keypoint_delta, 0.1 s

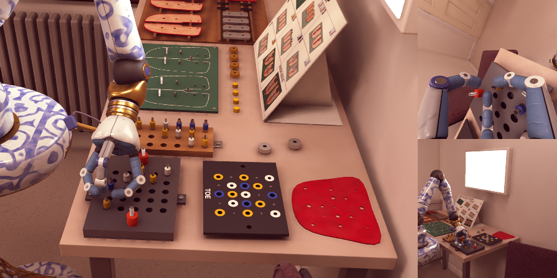R -159 644 715, -12 56 -82, 8 83 56, 24, tips 0 -20 132, 18 10 132, -17 10 133. Base. Camera 702, 3 58 81, 100 -4 0

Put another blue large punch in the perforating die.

R503473491494526516498520524i500500500m500500500 B500500500
